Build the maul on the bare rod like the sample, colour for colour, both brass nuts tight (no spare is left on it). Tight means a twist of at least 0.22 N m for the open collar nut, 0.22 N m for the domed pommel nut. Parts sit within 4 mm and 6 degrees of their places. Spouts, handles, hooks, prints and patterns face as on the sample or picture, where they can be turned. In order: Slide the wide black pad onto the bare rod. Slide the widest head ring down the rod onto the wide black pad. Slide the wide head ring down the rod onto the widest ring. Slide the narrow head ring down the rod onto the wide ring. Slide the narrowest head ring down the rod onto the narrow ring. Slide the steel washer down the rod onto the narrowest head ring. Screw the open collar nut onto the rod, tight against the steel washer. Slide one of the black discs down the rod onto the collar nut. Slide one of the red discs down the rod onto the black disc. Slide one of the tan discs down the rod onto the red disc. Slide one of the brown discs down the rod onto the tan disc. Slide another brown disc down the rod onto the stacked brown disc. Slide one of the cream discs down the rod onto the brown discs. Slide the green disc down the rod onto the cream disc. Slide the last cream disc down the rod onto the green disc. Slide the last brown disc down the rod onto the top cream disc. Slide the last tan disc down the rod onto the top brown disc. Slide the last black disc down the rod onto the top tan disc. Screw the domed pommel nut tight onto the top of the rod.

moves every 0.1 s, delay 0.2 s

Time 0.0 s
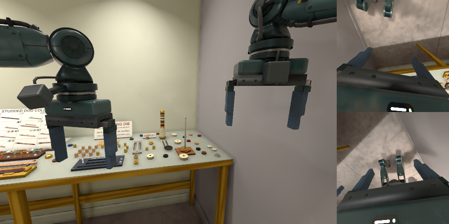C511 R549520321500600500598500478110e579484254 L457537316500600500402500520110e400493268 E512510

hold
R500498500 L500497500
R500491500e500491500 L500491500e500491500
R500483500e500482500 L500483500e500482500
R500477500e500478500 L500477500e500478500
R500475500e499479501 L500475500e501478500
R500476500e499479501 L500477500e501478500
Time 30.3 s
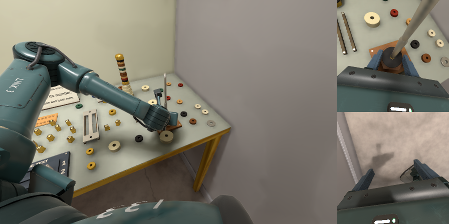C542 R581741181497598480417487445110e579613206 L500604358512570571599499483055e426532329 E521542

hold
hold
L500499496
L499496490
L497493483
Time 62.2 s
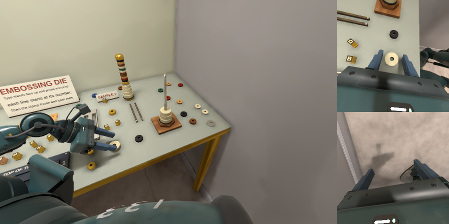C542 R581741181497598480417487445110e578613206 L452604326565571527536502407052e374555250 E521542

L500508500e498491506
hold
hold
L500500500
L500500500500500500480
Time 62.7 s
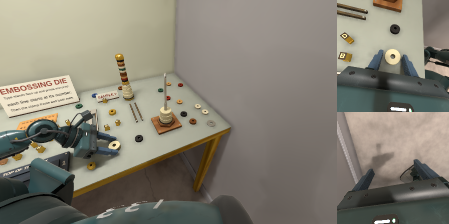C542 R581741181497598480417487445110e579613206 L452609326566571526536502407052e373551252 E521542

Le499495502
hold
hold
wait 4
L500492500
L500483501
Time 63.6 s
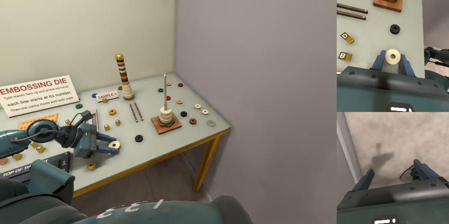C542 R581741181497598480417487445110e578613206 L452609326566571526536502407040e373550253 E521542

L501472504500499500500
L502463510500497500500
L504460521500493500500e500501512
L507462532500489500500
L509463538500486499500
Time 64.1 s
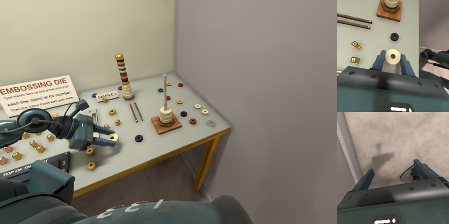C542 R581741181497598480417487445110e578613206 L452598328565571528538502408040e373549252 E521542

L511464539500485499500
L513463538501484500500
L516462535501484500500
L520462532500483500500
L524463529500481500500
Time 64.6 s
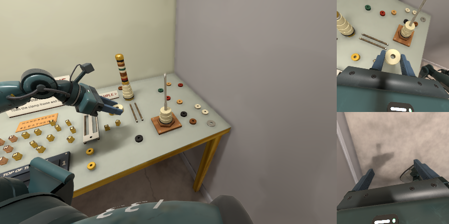C542 R581741181497598480417487445110e578613206 L458577347556570543560502420040e373545270 E521542

L527465523500481499500
L530466518500481499500
L533468512500481500500e531471546
L536471507500481500500e537467544
L539473501500481500500e543465541
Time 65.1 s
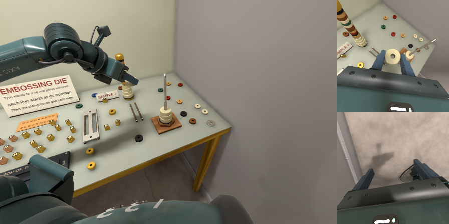C542 R581741181497598480417487445110e578613206 L471557361539570560583501444040e383534296 E521542

L541476495500482500500e550464537
L539480492501484500500
L535485490500487499500
L524494492500491499500
L514503495500495500500
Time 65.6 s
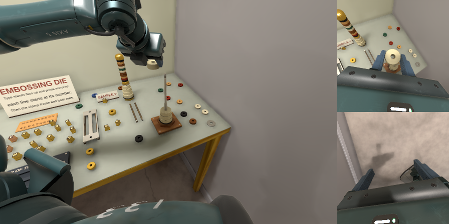C542 R581741181497598480417487445110e578613206 L492543361517569570597502475040e407516317 E521542

L506510497
L503513499
L501512500
L500508500
L500504499
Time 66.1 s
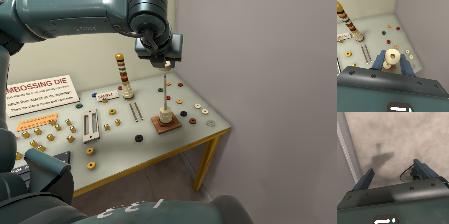C542 R581741181497598480417487445110e578613206 L500545359511569571599501484040e418512321 E521542

hold
L500500500
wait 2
L500501500
L499502500
L499506500
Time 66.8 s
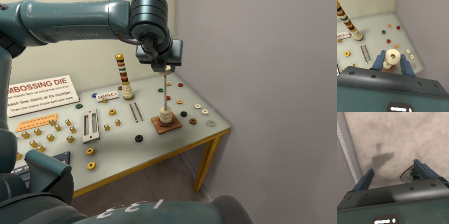C542 R581741181497598480417487445110e578613206 L500547358511569571599501483040e418513322 E521542

L500511500
L500521500
L500530500e500510503
L500540500e501514505
L500547500e502518506
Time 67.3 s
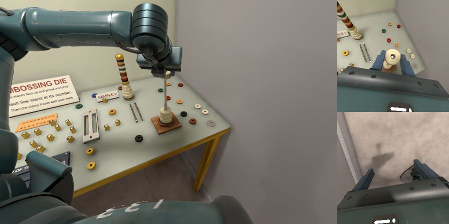C542 R581741181497598480417487445110e578613206 L500552358512570571599501483040e417516323 E521542

L500551500e503521507
L500550500e504522507
L500542499
L500533499
L500522499
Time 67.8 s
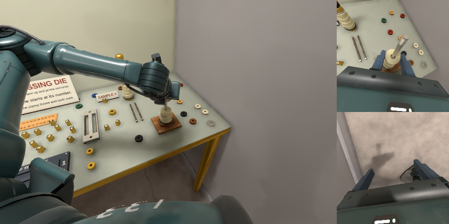C542 R581741181497598480417487445110e578613206 L500578359512570571599500483040e419526326 E521542

L500513500
hold
L500502500
hold
hold
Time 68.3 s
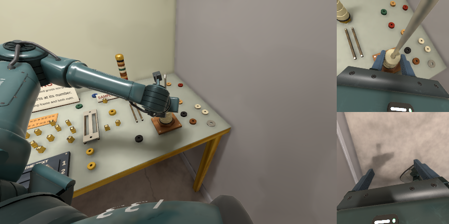C542 R581741181497598480417487445110e578613206 L500588358513570571599500483040e420531327 E521542

L500500500500500500500
hold
hold
hold
L500500500500500500511
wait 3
L500499498
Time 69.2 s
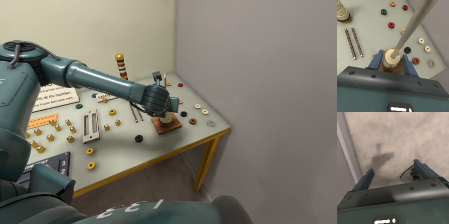C542 R581741181497598480417487445110e578613206 L500588358513569571599500483051e420531327 E521542

L498495492
L497489484
L498484477
L502485476500500500497
L510492481
L521500487e530496509
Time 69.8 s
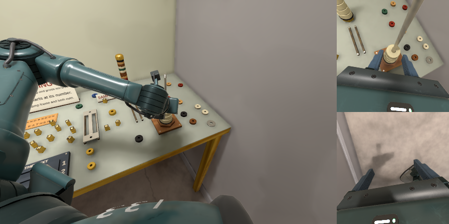C542 R581741181497598480417487445110e578613206 L499584352513569571599499483051e419530327 E521542

L534506489e545498512
L544509491
L549510494499500500500
L550510500
L550511508
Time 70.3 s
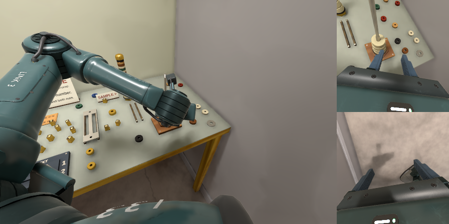C542 R581741181497598480417487445110e578613206 L513584344513570571599500483048e437529332 E521542

L549511515e543507498
L546510522e538506496
L540510525e532508495
L531510525
L522512520
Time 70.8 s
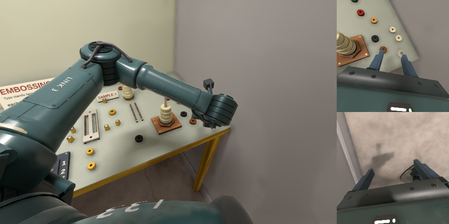C542 R581741181497598480417487445110e578613206 L540590349512570570599500483048e463534332 E521542

L513519513
L506523507
L501518503
L499511501
hold
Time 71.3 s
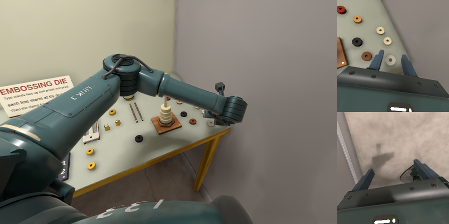C542 R581741181497598480417487445110e577613206 L551599358512570570599500483048e472540330 E521542

L500501501
hold
hold
L500507501
L501514501
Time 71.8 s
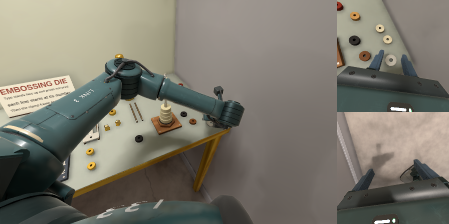C542 R581741181497598480417487445110e577613206 L551602358513570570599499483048e472542330 E521542

L501516501
L500513500501500500500
L500508500
hold
hold
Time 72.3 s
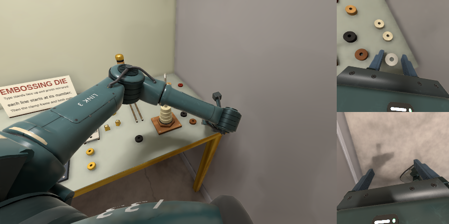C542 R581741181497598480417487445110e577613206 L551608358513570571599499483048e473545330 E521542

hold
L500501500
L500502500
L500504500
L500504500
L500504500
L500504500
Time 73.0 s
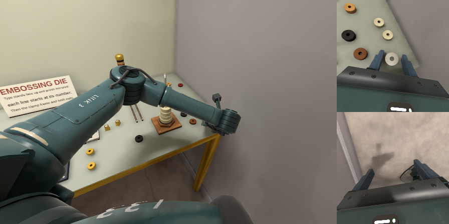C542 R581741181497598480417487445110e577613206 L551609358513570571599499483048e473546329 E521542

L500504500
L500500500
hold
hold
hold
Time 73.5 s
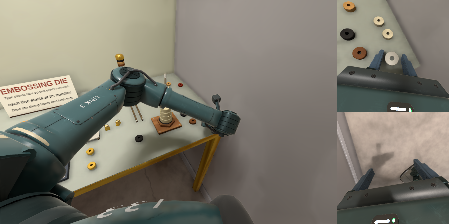C542 R581741181497598480417487445110e577613206 L552610359513569571599499483048e473547329 E521542

hold
hold
hold
L500500499500500500481
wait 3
L500498500
